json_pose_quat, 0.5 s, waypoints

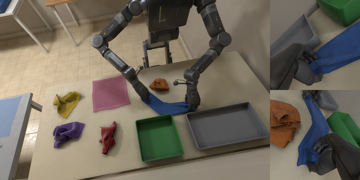R 460 -263 16, 3 2 -100, 79 61 3, 38, tips 15 20 124, 21 73 125, 4 73 125, -13 73 122, -27 75 110. L 593 21 19, 0 0 -100, -100 -1 0, 41, tips 15 -19 124, 21 -76 125, 4 -74 125, -13 -76 122, -28 -78 109. Base. Camera 920 -311 910, -50 -1 -87, 15 98 -10
{"right": {"position": [0.460, -0.263, 0.016], "rotation": [0.010, 0.441, 0.897, 0.014], "gripper": 0.038, "thumb": [0.015, 0.020, 0.124], "index": [0.021, 0.073, 0.125], "middle": [0.004, 0.073, 0.125], "ring": [-0.013, 0.073, 0.122], "little": [-0.027, 0.075, 0.110]}, "left": {"position": [0.593, 0.021, 0.019], "rotation": [0.001, -0.712, 0.703, 0.001], "gripper": 0.041, "thumb": [0.015, -0.019, 0.124], "index": [0.021, -0.076, 0.125], "middle": [0.004, -0.074, 0.125], "ring": [-0.013, -0.076, 0.122], "little": [-0.028, -0.078, 0.109]}, "base": [0.000, 0.000, 0.000]}

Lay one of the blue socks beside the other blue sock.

{"right": {"position": [0.463, -0.260, 0.011], "rotation": [0.010, 0.441, 0.898, 0.016], "gripper": 0.000, "thumb": [0.018, 0.054, 0.114], "index": [0.020, 0.052, 0.120], "middle": [0.004, 0.059, 0.122], "ring": [-0.013, 0.063, 0.121], "little": [-0.028, 0.064, 0.110]}, "left": {"rotation": [0.000, -0.712, 0.703, 0.000], "gripper": 0.042, "index": [0.021, -0.075, 0.125], "middle": [0.004, -0.075, 0.125]}}
